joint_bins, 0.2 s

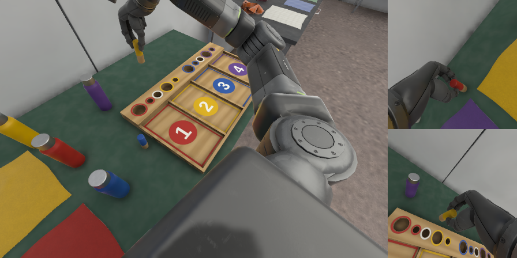R joints 88 52 -58 98 68 -84 32, 564 -260 1038, 1 1 -100, 99 15 2, 15, tips 15 31 124, 24 61 126, 5 61 125, -10 43 56, -22 42 51. L joints 51 53 -22 69 63 -69 -13, 588 495 863, 0 0 -100, -99 14 0, 13, tips 15 -31 124, 24 -63 125, 6 -55 124, -10 -42 56, -22 -42 51. Torso joints 240. Base. Head -43 54. Camera 89 -49 1314, 35 -40 -85, -68 -73 6

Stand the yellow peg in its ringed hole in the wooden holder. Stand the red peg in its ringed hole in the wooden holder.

124 143 132 129 128 129 127 2 128 128 128 128 128 128 128 128 128 128 128 128 128 128 128 128 128 128 128 128 128 128 0 128 128 128 128 128 128 128 128 128 128 128 128 128 128 128 128 128 128 128 128 128
